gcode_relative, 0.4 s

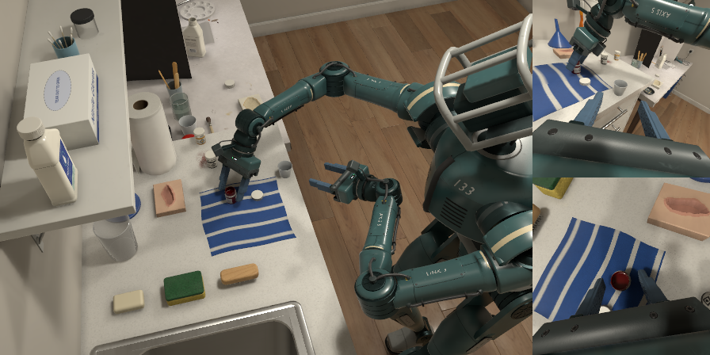R 595 -281 38, 40 30 -87, 59 -80 -1, 58. L 346 -236 80, 61 -74 -27, -77 -64 -1, 62. Camera 633 723 1196, -9 -66 -74, -97 21 -7

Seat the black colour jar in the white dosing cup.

T1 G91 G1 X-4.4 Y-2.4 Z18.0
